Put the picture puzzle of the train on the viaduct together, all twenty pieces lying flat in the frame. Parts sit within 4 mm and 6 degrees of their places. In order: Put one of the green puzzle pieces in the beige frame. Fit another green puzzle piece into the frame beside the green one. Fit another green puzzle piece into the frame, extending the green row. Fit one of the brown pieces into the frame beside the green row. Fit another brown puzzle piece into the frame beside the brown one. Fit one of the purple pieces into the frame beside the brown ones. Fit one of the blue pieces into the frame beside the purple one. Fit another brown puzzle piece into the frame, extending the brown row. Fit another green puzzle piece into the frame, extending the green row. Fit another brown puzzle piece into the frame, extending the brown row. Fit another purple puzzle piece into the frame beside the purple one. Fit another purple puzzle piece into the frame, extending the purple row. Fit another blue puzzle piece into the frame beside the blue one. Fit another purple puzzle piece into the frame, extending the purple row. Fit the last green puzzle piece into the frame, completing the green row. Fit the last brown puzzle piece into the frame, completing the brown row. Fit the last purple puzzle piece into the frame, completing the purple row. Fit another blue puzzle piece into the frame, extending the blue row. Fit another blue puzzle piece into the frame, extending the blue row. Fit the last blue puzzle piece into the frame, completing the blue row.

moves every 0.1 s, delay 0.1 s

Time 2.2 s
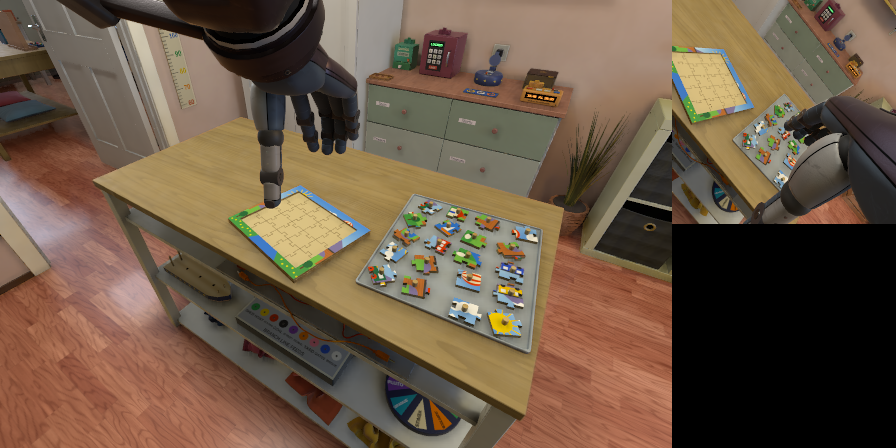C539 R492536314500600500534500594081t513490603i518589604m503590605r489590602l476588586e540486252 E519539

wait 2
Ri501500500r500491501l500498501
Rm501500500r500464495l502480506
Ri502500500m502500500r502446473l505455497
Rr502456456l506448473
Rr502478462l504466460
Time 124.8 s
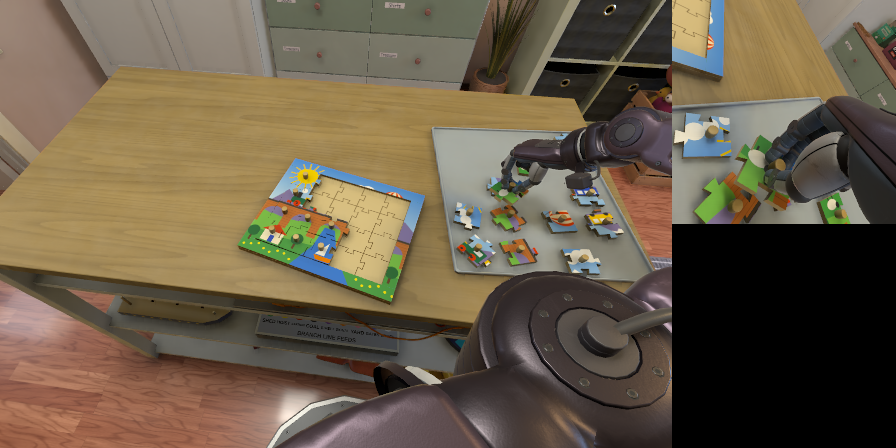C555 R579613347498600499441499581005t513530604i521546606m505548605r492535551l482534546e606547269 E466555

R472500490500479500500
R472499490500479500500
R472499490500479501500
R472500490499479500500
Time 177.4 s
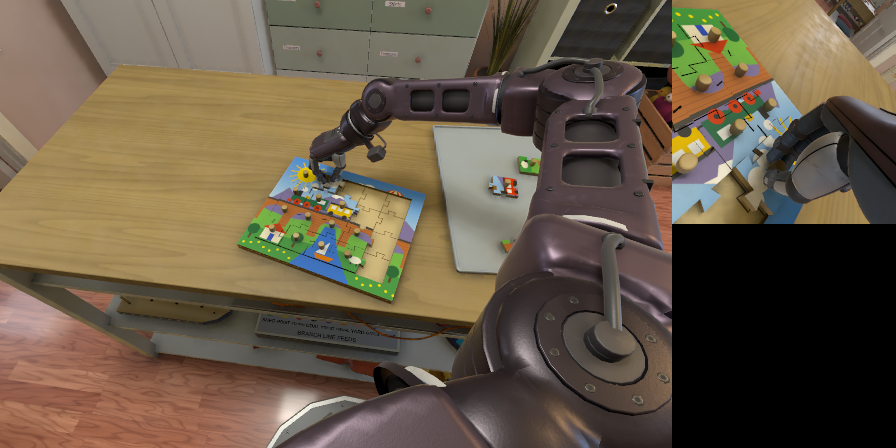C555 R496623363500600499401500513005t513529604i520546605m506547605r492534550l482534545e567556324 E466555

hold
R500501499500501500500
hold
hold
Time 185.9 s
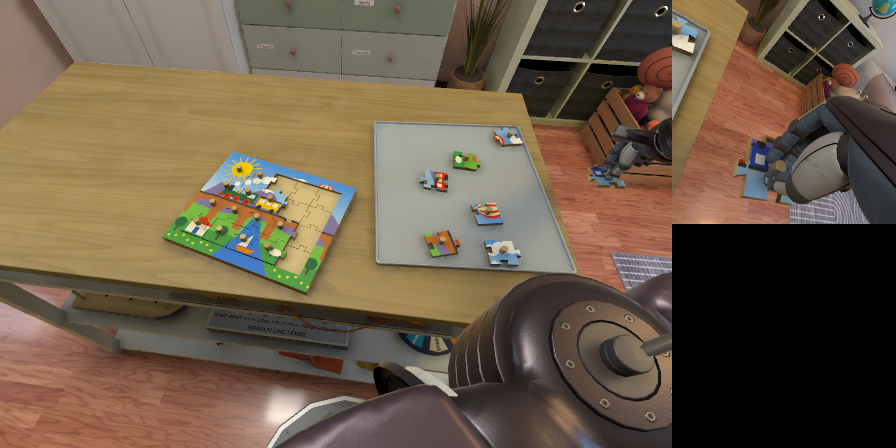C555 R630612356500600500548500588005t513529604i520546605m505547605r491535550l482534546e602552271 E466555

B466460500
B473468500
R496498501500500499500 B480477500
R496499501 B489487500
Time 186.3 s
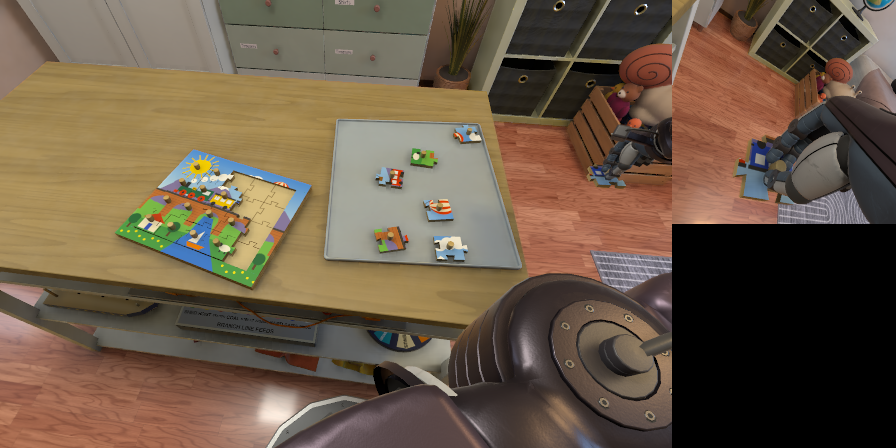C555 R629613356500600500547500588005t513529604i520546605m505547605r491535550l482534546e604552271 E465555

hold
hold
hold
hold
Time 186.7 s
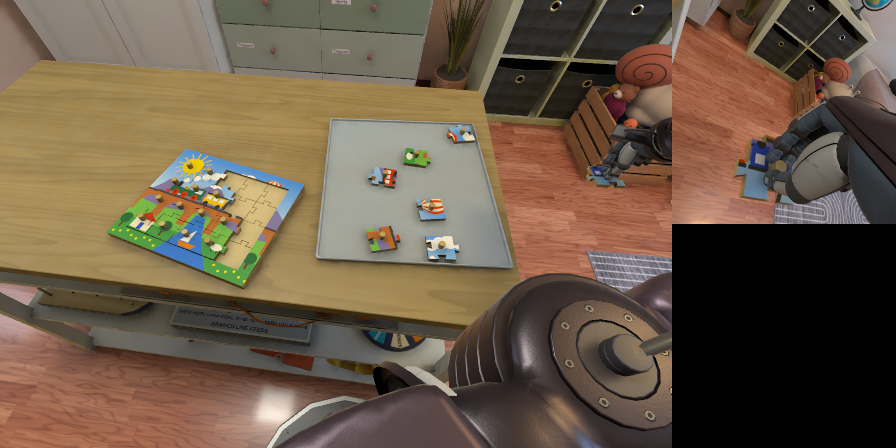C555 R629612356500600500547500588005t513529604i520546605m505547605r491535550l482534546e606552270 E466555

hold
hold
hold
hold
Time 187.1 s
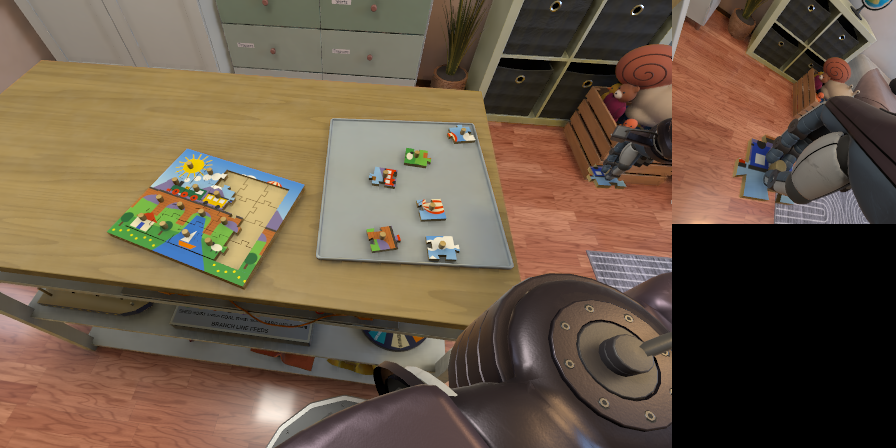C555 R630612356500600500547500588005t513529604i520546605m505547605r491535550l482534546e605552271 E466555

hold
R496498500500498500500
R491497500500496500500
R484497499500493500500
R476497498500490500500
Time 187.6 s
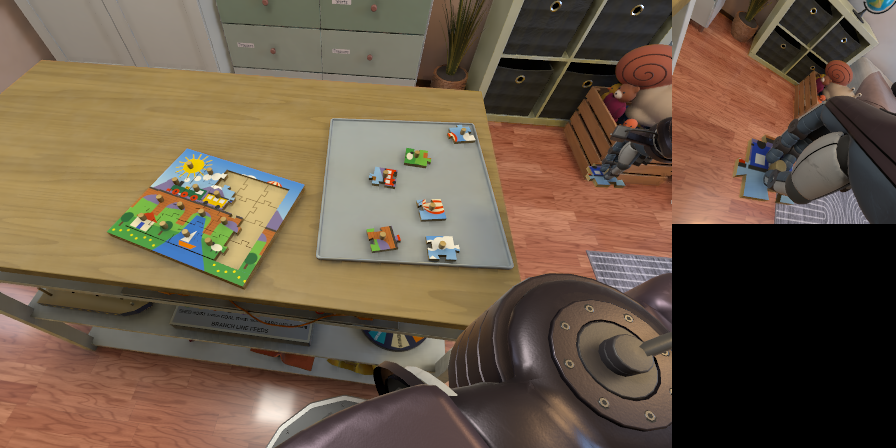C555 R628612356500600500545500589005t513529604i520546605m505547605r491535550l482534546e605552270 E466555

R467498498500486500500
R461498498500483500500
R456499498500480500500
R454499498500479501500
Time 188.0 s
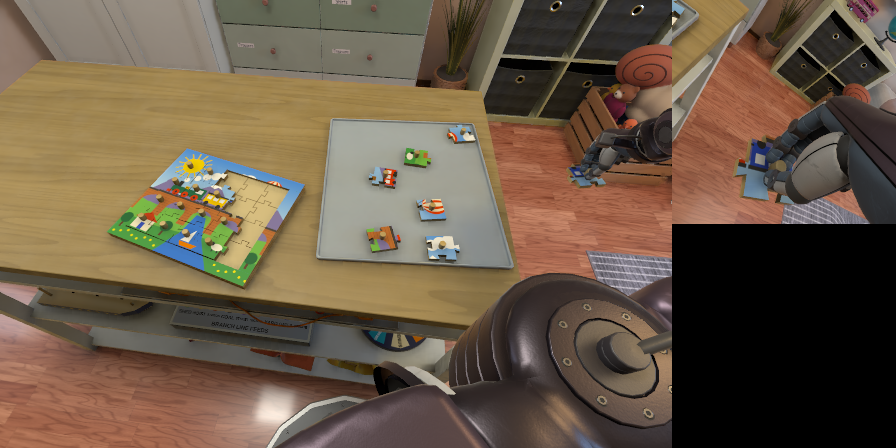C555 R615611355500600500525500597005t513529604i520546605m505547605r491535550l482534546e606551267 E466555

R453499498500479501500t499505499e500504499
R453499498500479501500
R453500498500479501500r500500499l500500499
R453500498500479501500i499498499
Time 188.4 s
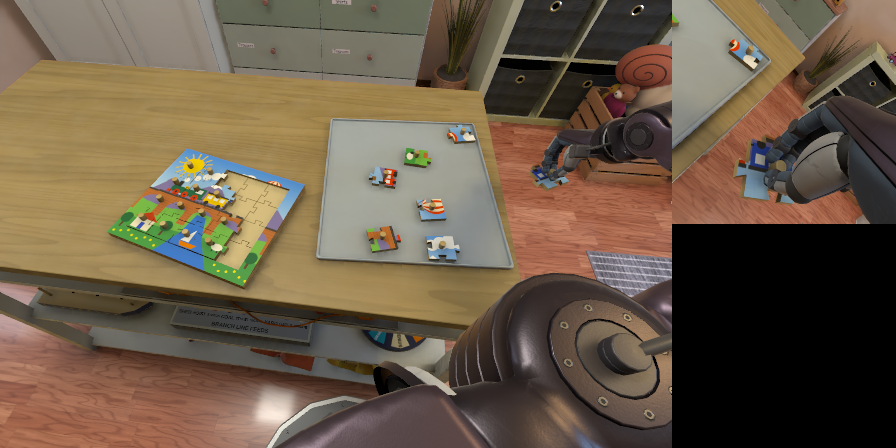C555 R599611355500600500499500600005t512529604i520546605m505547605r491535550l482534546e606552266 E466555

R453500498500478501500
R453499498500478501500
R454499498500479501500
R453499498500479501500e497503514
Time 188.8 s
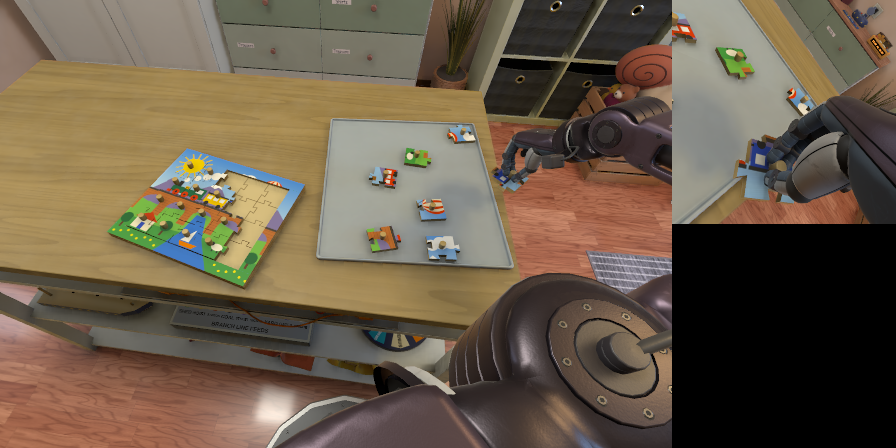C555 R580611354499600500470500595005t512529604i519546604m505547605r491535549l482534545e605551270 E466555

R453500498500479500500e496504517
R453500498500479500500e495504519
R453500498500479501500
R454500498500479501500
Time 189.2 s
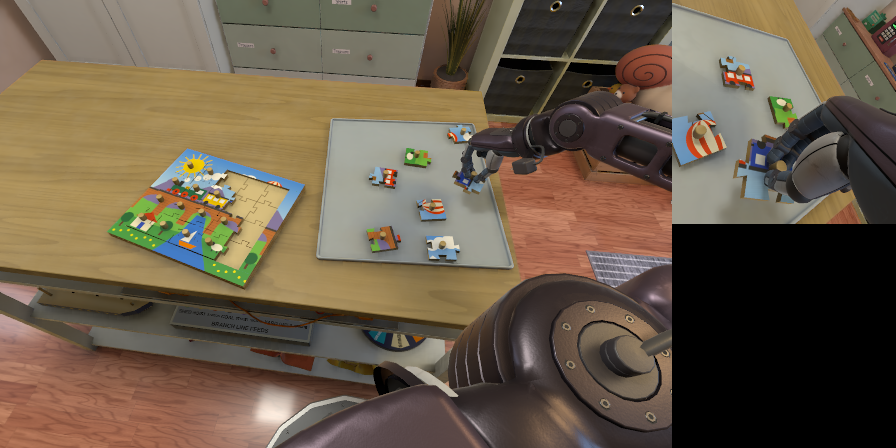C555 R562611353499600500443499582005t512529604i519546604m505547605r491535549l482534545e604553277 E466555

R454499498500479501500
R453499497500479500500
R454500497499479500500
R454500498499479501500
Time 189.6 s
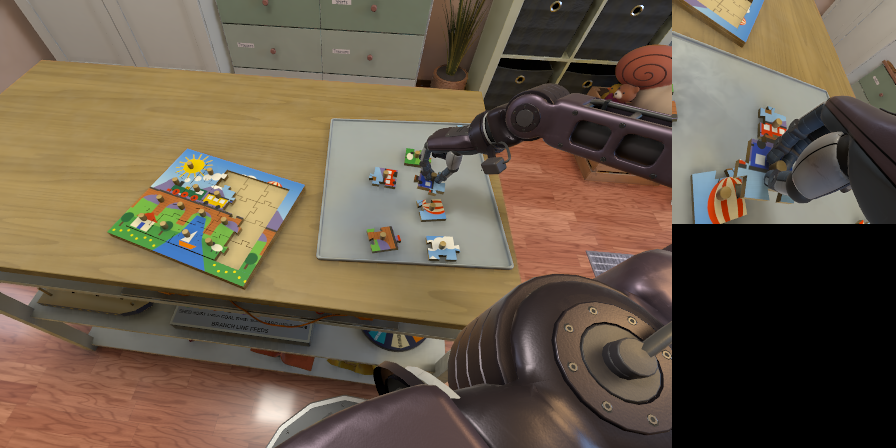C555 R543611353498600499422499562005t512529604i519546604m505547605r491535549l482534545e600552287 E466555

R454500498500479501500
R453499498500479501500
R453499497500479500500
R453499497500479500500
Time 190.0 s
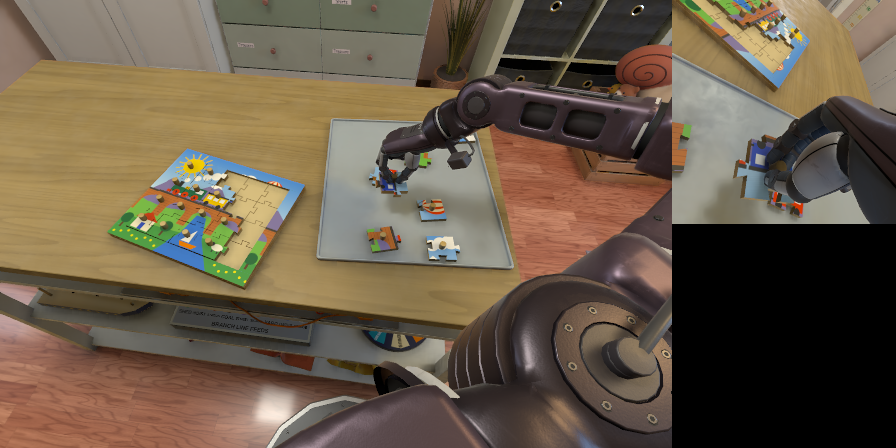C555 R522611352498600498406498533005t512529604i519546604m505547605r491535549l482534545e590552304 E466555

R454500497500479500500
R454500498500479501500
R454499497499479501500
R454499497499479500500e461497530
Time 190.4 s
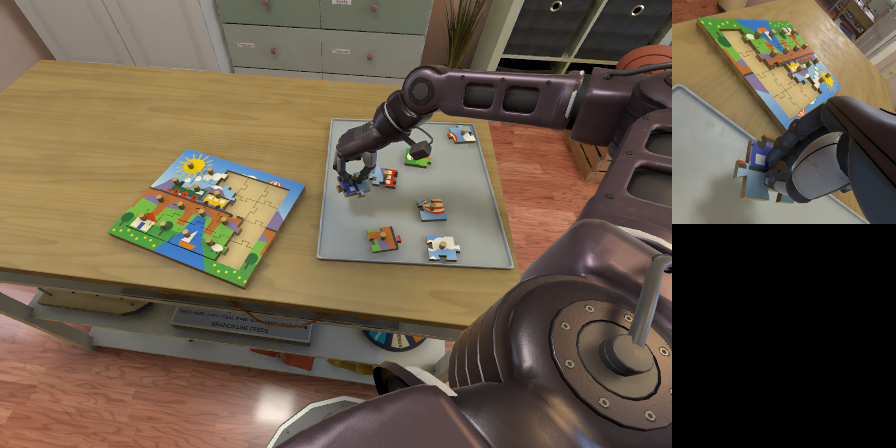C555 R506611352498600497400498507005t512529604i519546604m505547605r491535549l482534545e581551314 E466555

R454500497500479500500
R454499498500480500500
R454499497500480500500t501506499
R454499497500480500500
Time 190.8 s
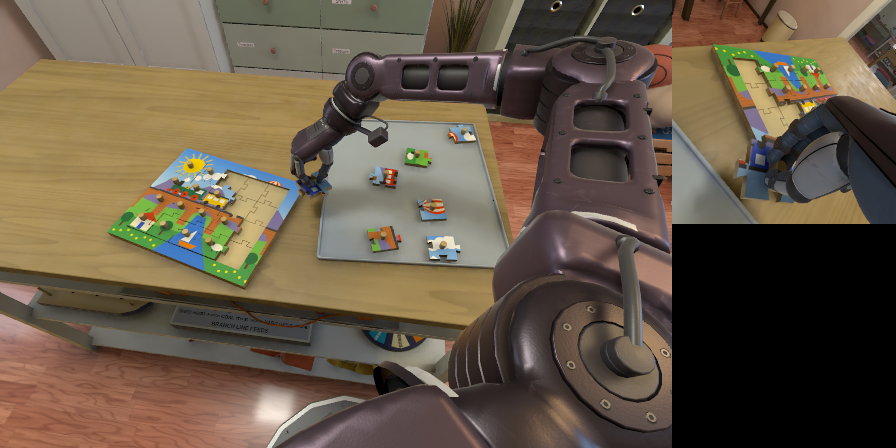C555 R486611351499600495403498475005t512529604i519546604m505547605r491535549l482534545e559551328 E466555

R454500497500479501500
R454501497500479501500e445505512
R456503497500480500500
R458504497500481500500
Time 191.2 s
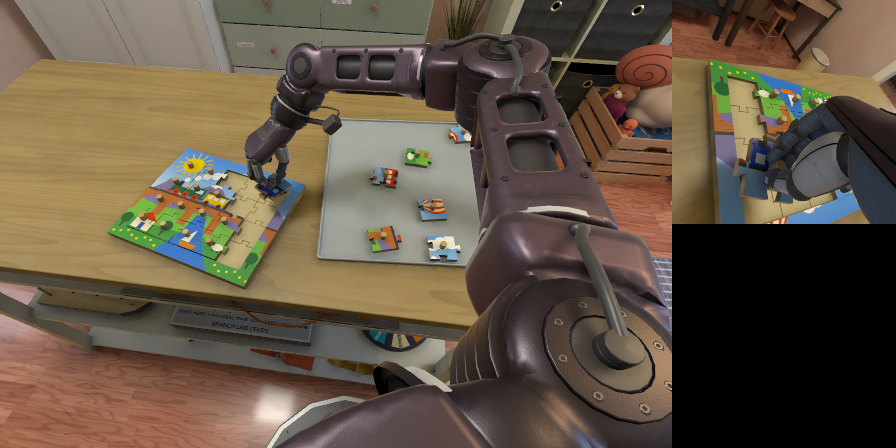C555 R470611350500600495413497451005t513530605i519546604m505547605r491535549l482534545e543553332 E466555

R465506497500484500500
R474508497501487500500
R485508498501491500500
R493507498500494500500
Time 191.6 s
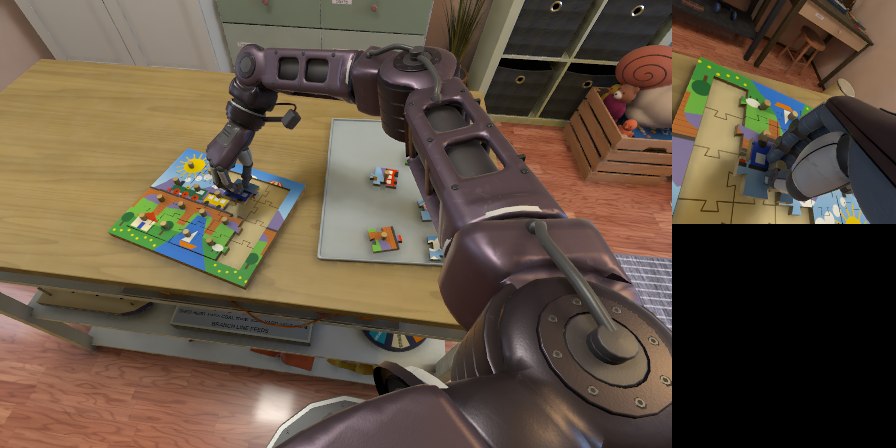C555 R456614350501600495427497432005t513530605i519546604m505547605r491535549l482534545e523557333 E466555

R498504499t500504498i500499500m500498499
Rr500500501l501500501
hold
Rt499503499
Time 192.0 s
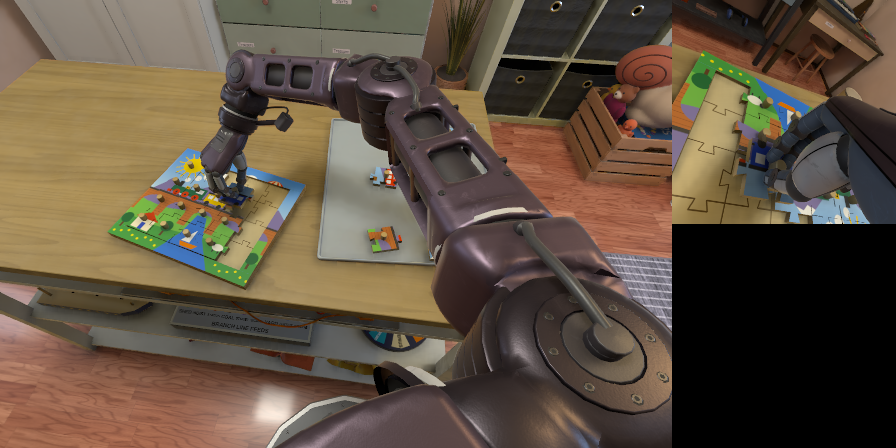C555 R454616350501600495431497428005t513530604i520546605m505548605r491535549l482534545e518559332 E466555

hold
hold
hold
R501499498
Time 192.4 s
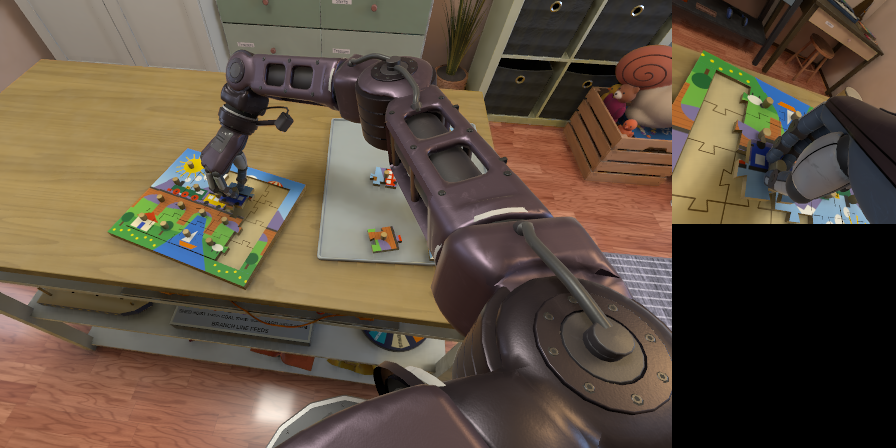C555 R454616350502600495431497428005t512529604i520546605m505548605r491535550l482534546e518559332 E466555

hold
hold
hold
R500504498502503501500
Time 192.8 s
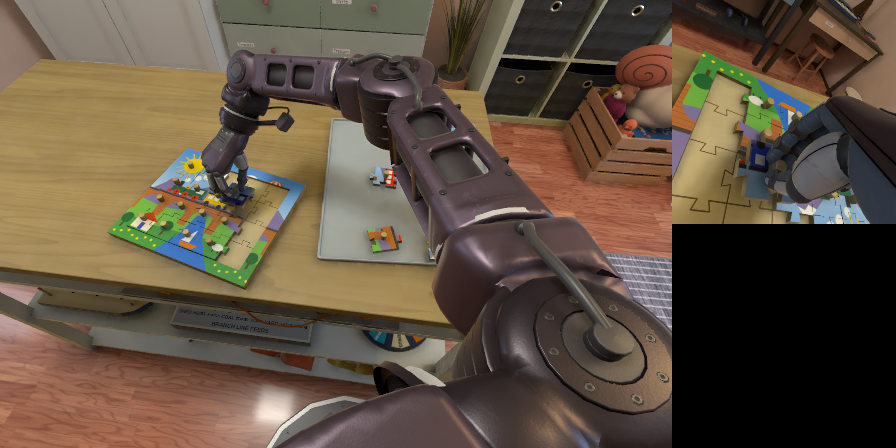C555 R454616350502600495431497428005t512529604i520546605m505548605r491535550l482534546e519559332 E466555

R500508498503506502500
R501511498
R500510499t500504499
R499509499m500497499
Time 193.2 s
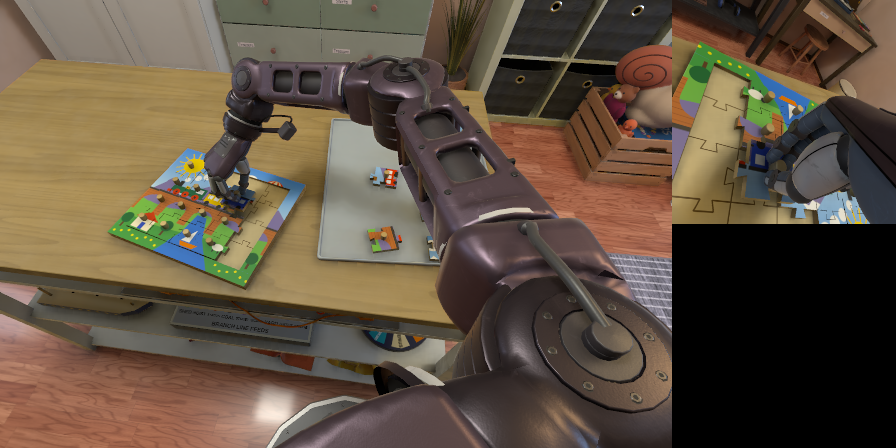C555 R454619350500600497427498432005t512529604i520546605m505548605r491535550l482534546e522560333 E466555

R499506499501500500500t501505499i500498499
R500505498
R500504498
R500505499
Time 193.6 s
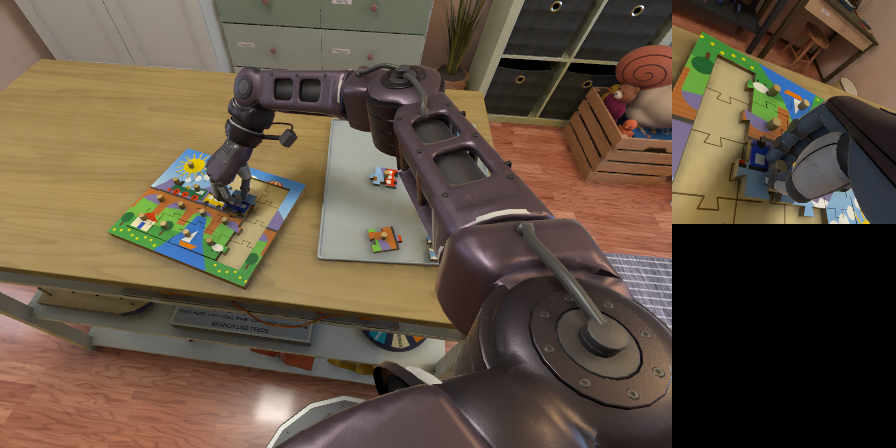C555 R454622350500600498427498432005t513530604i520546605m505548605r491535550l482534546e521562332 E466555

R499504499t500503499i499499500
hold
hold
hold
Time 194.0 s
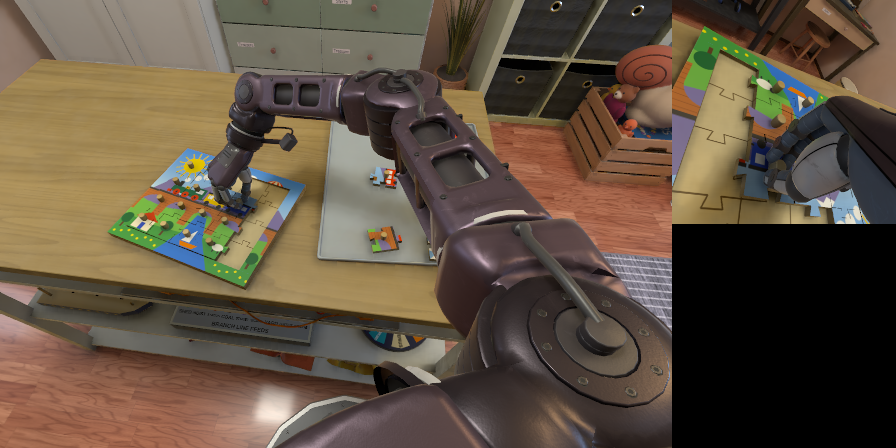C555 R454624350500600498427498432005t513529604i519546605m505548605r491535550l482534546e521563332 E466555

Rt500502500i500499500m500499500
R500498499t500501500i501500500m500501500
R500497499t500498500i500502500m500502500e499495501
R500496499t500496500i500505500m500504500
R499494499t500489500i500511500m500511500r500500501l500500501
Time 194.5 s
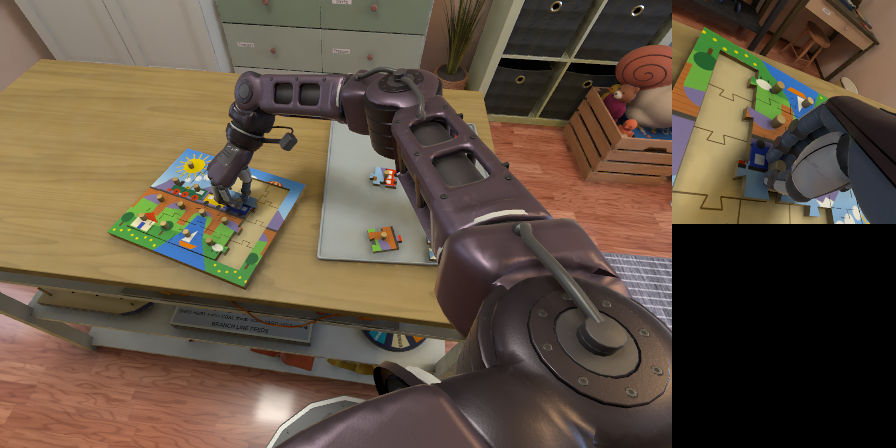C555 R454623350500600498427498432008t513528605i520547605m505549605r491535550l482534546e521561332 E466555

R499493499i500512500m500512500r500499502
R500487499t500493500m500508500r500498503l500500502
R500481498i500505500
R500478498r500500502
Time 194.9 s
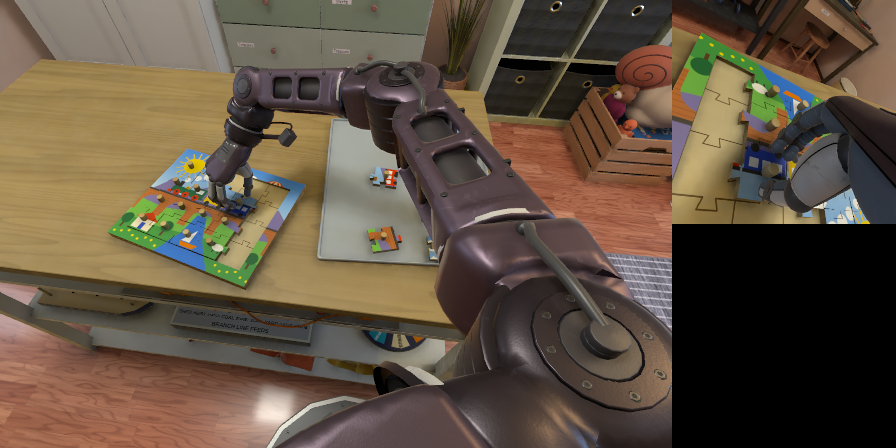C555 R454621350500600498427498432028t512519605i520559605m505560606r492534552l482534547e521560332 E466555

R500479499l500500501
R500483499r500500501l500500501
R500489499r500500501
Rr500500501
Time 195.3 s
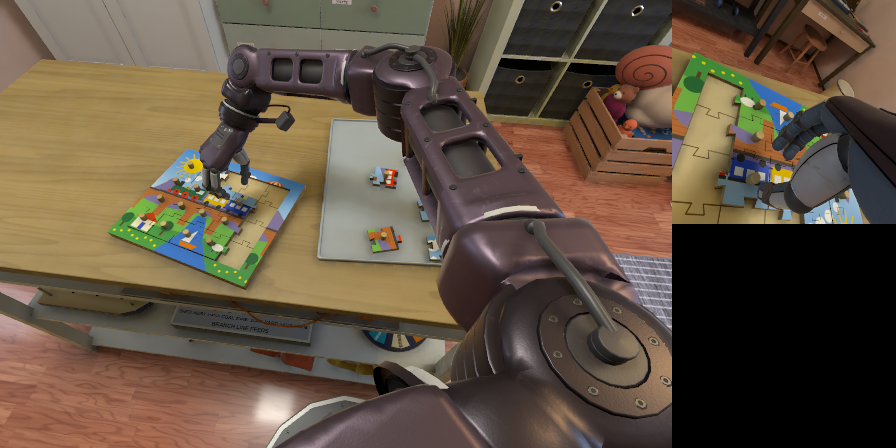C555 R454613350500600498427498432030t512518605i520561605m505560606r492533554l482534548e523556333 E466555

hold
R499499498l500499501
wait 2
R500499499
hold
B498499500
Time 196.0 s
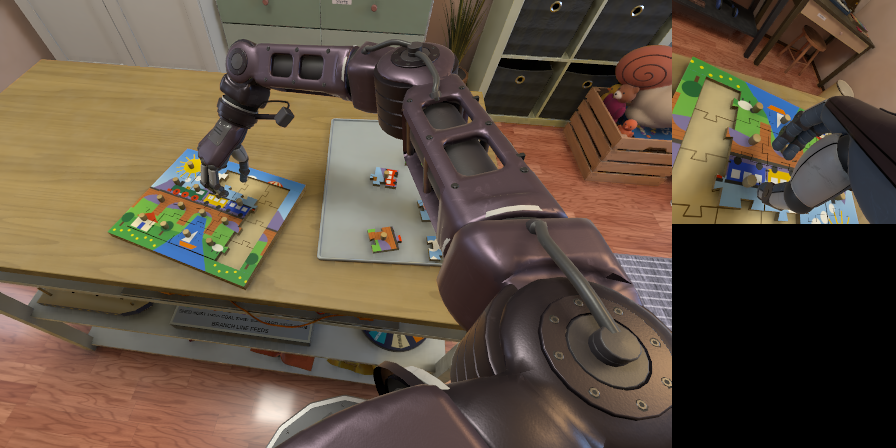C555 R454611350500600498427498432030t512518605i520561605m505560606r492533555l482533550e523555333 E466555

B496498500
hold
hold
hold
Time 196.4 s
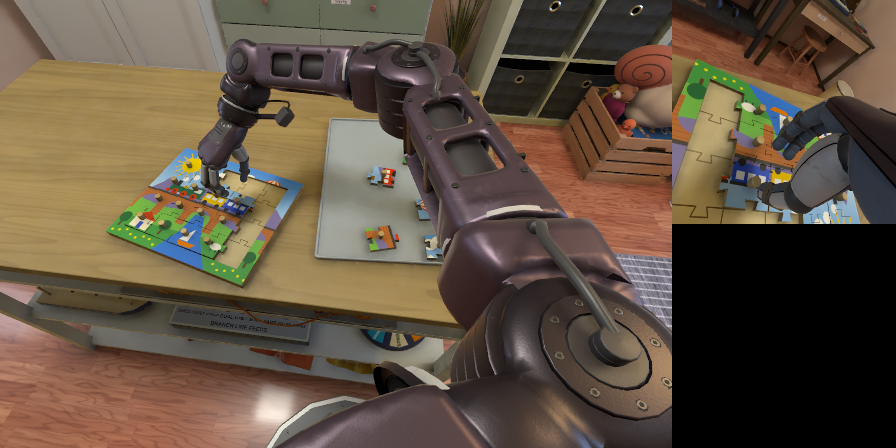C555 R454611350499600498427498432030t512518605i520561605m505560606r492533555l482533550e523555333 E466555

hold
hold
hold
R503499500500501500500
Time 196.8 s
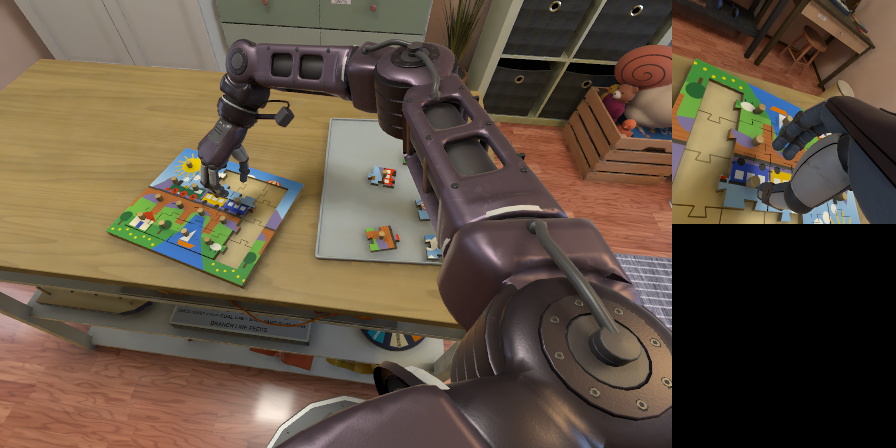C555 R454611350500600498427498432030t512518605i520561605m505560606r492533555l482533550e523555333 E466555

R507499502500503500500
R515499504500506500500
R523499507500510500500
R532499511501514500500
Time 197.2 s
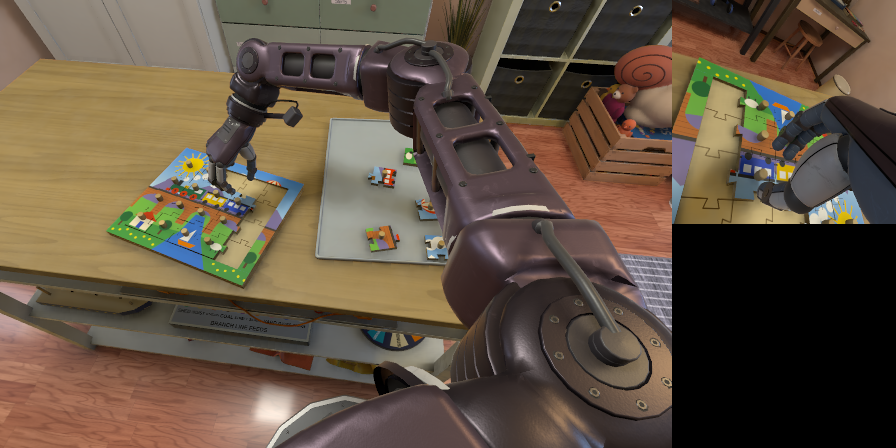C555 R458611351500600498423498436030t512518605i520561605m505560606r492533555l482533550e527555333 E466555

R540499514501516500500
R546499516500518500500e548494494
R549500518500520500500e547495492
R551500519500521499500e547495488
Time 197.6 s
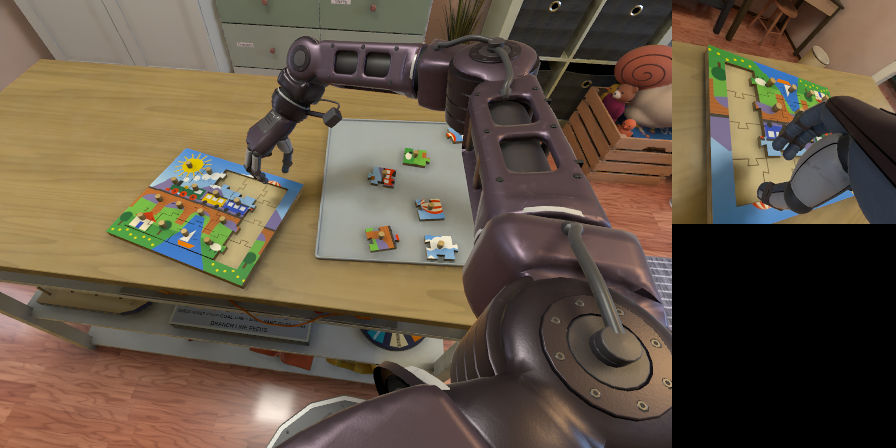C555 R477611358499600499409498459030t512518605i520561605m505560606r492533555l482533550e548554331 E466555

R551500518500521499500e543497487
R550499518500521500500e540496485
R550499518501521500500
R551499519501521499500
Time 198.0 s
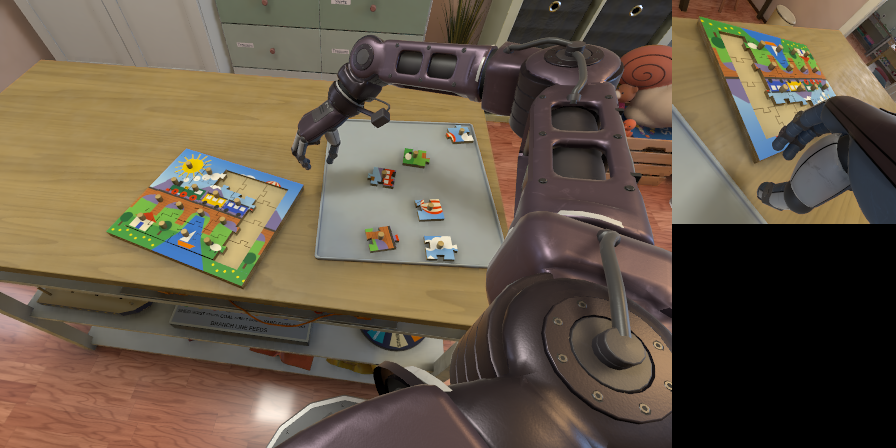C555 R495612365499600499401499484030t512518605i520561605m505560606r492533555l482533550e561553327 E466555

R550499519500521499500
R550500519500521499500
R551500519500521499500
R551500518501521500500
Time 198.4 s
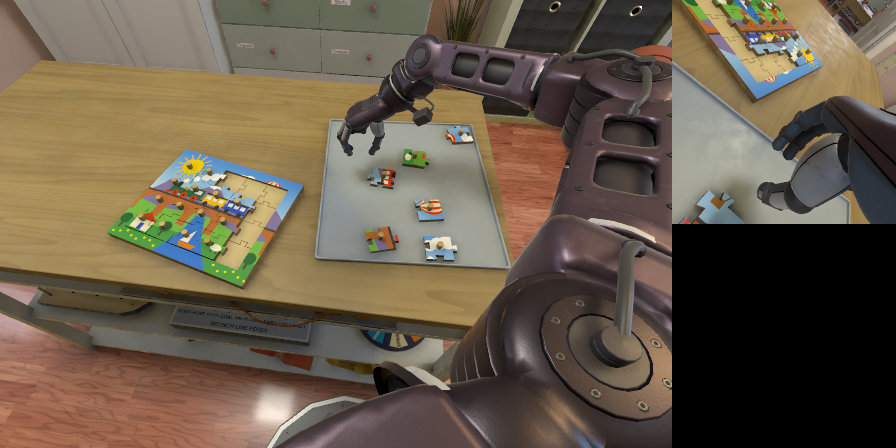C555 R516612373500600499401500514030t512518605i520561605m505560606r492533555l482533550e574553320 E466555

R550500518501521500500
R546503517500520499500
R541506516500518499500
R534509513500515499500
